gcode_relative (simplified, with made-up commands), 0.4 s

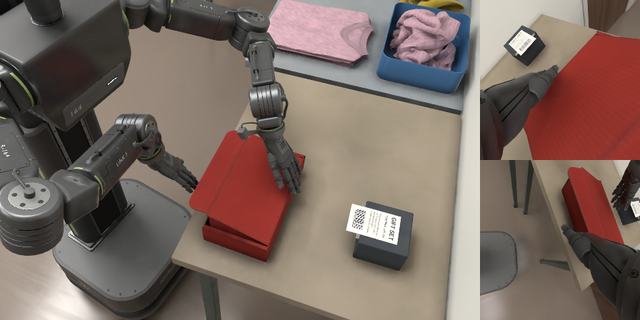R 315 -35 871, -28 -27 -92, 66 64 -39, 23, tips 47 88 62, 22 118 85, 4 128 86, -15 122 82, -34 103 71. L 519 129 865, -32 -14 -94, -95 4 31, 24, tips 46 -87 62, 23 -121 82, 4 -128 87, -15 -119 86, -33 -103 72. Base. Camera 825 -464 1760, -34 52 -79, 84 54 0

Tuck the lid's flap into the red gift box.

T1 G91 G1 X-2.2 Y2.6 Z11.7 A-0.4 B0.5 C2.0 S22.8
T2 G91 G1 X27.5 Y-15.2 Z12.5 A-4.4 B14.5 C-0.1 S24.6
